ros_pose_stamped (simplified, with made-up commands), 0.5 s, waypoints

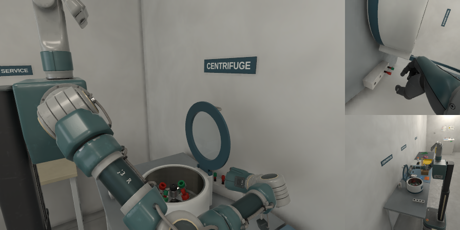R 586 -192 162, 71 52 -48, -60 80 -1, 16, tips 15 25 124, 15 69 126, 6 44 74, -10 40 66, -21 39 60. Base. Camera 59 -653 605, 46 85 -25, 87 -48 -3
pose: {position: {x: 0.5860, y: -0.1925, z: 0.1625}, orientation: {x: -0.276, y: 0.814, z: 0.157, w: 0.486}}
gripper: {position: 0.0158}
thumb: {thumb_x: 0.0148, thumb_y: 0.0254, thumb_z: 0.1241}
index: {index_x: 0.0152, index_y: 0.0688, index_z: 0.1255}
middle: {middle_x: 0.0064, middle_y: 0.0435, middle_z: 0.0738}
ring: {ring_x: -0.0098, ring_y: 0.0405, ring_z: 0.0661}
little: {little_x: -0.0210, little_y: 0.0387, little_z: 0.0598}
base: {forward: 0.0000, left: 0.0000, turn_left: 0.000}

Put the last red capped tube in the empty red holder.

pose: {position: {x: 0.6614, y: -0.0469, z: 0.1183}, orientation: {x: -0.268, y: 0.814, z: 0.156, w: 0.490}}
gripper: {position: 0.0160}
thumb: {thumb_x: 0.0149, thumb_y: 0.0251, thumb_z: 0.1241}
index: {index_x: 0.0147, index_y: 0.0684, index_z: 0.1248}
middle: {middle_x: 0.0063, middle_y: 0.0437, middle_z: 0.0737}
ring: {ring_x: -0.0099, ring_y: 0.0405, ring_z: 0.0657}
little: {little_x: -0.0208, little_y: 0.0386, little_z: 0.0599}
